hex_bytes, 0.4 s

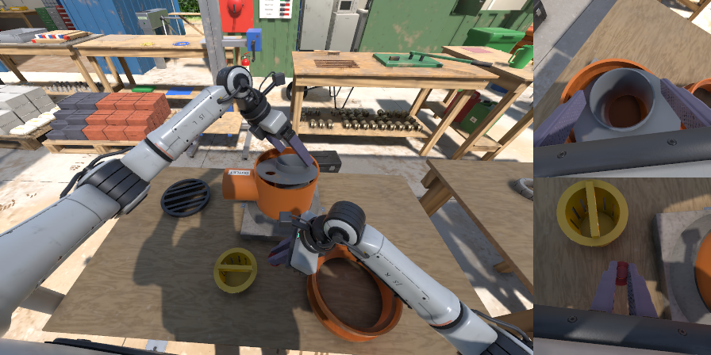R 23 528 219, -44 89 14, 30 0 95, 16. L 80 357 452, 57 81 11, 53 -26 -81, 119. Base. Camera 612, 0 71 70, 100 0 0

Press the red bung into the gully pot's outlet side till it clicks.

800800800800800800FFF7657E88C97F07F27F1120800800800
